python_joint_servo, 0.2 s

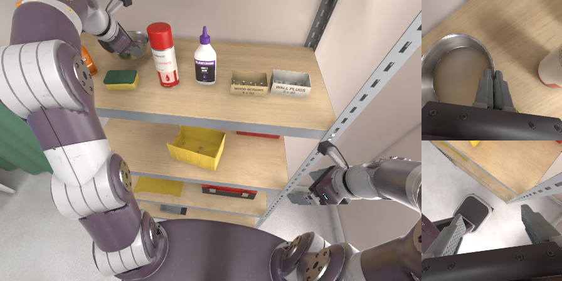R joints 35 -18 14 144 36 42 71, 266 -223 317, 27 29 -92, 73 -69 0, 94. L joints 24 24 -4 78 -152 -55 -82, 580 326 501, 59 -16 -79, -63 -70 -33, 6. Torso joints 919. Camera 15 11 837, 58 8 -81, 13 -99 0
right.servo_j([0.611, -0.314, 0.240, 2.515, 0.630, 0.742, 1.234])
right.gripper.move(0.094)
left.servo_j([0.419, 0.411, -0.069, 1.355, -2.650, -0.959, -1.435])
left.gripper.move(0.006)
torso.move(0.919)

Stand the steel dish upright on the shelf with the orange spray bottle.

right.servo_j([0.613, -0.313, 0.240, 2.515, 0.629, 0.743, 1.234])
left.servo_j([0.394, 0.518, -0.073, 1.250, -2.657, -0.928, -1.395])
left.gripper.move(0.000)
